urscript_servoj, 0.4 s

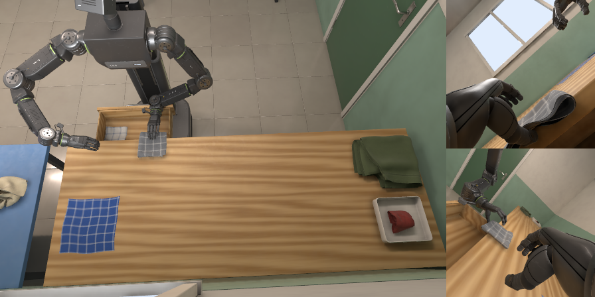R joints 69 62 -86 93 138 -53 -83, 477 -187 914, 1 35 -94, 4 94 35, 44, tips 13 11 105, 18 68 106, 3 68 105, -11 68 102, -23 69 92. L joints 6 36 -74 111 -80 -71 103, 393 77 808, 81 -5 -59, -59 3 -81, 57, tips 12 -5 104, 18 -74 105, 3 -74 105, -11 -74 102, -22 -74 92. Torso joints 723. Base. Camera 1063 432 2217, -38 2 -92, 5 100 0
servoj([1.1971, 1.0779, -1.4977, 1.6312, 2.4123, -0.9302, -1.4498]) # right
rq_move(114) # right
set_thumb([0.013, 0.011, 0.105]) # right
set_index([0.018, 0.068, 0.106]) # right
set_middle([0.003, 0.068, 0.105]) # right
set_ring([-0.011, 0.068, 0.102]) # right
set_little([-0.023, 0.069, 0.092]) # right
servoj([0.1065, 0.6255, -1.2907, 1.9419, -1.3919, -1.2356, 1.7955]) # left
rq_move(75) # left
set_thumb([0.012, -0.005, 0.104]) # left
set_index([0.018, -0.074, 0.105]) # left
set_middle([0.003, -0.074, 0.105]) # left
set_ring([-0.011, -0.074, 0.102]) # left
set_little([-0.022, -0.074, 0.092]) # left
set_torso([0.723])
set_base([0.000, 0.000, 0.0000])

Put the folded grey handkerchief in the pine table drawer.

rq_move(112) # right
set_middle([0.003, 0.067, 0.105]) # right
set_ring([-0.010, 0.068, 0.102]) # right
servoj([0.0876, 0.6240, -1.2467, 1.9701, -1.3356, -1.1966, 1.7449]) # left
rq_move(102) # left
set_thumb([0.012, -0.011, 0.104]) # left
set_index([0.018, -0.070, 0.105]) # left
set_middle([0.004, -0.071, 0.105]) # left
set_ring([-0.011, -0.070, 0.102]) # left
set_little([-0.023, -0.071, 0.092]) # left
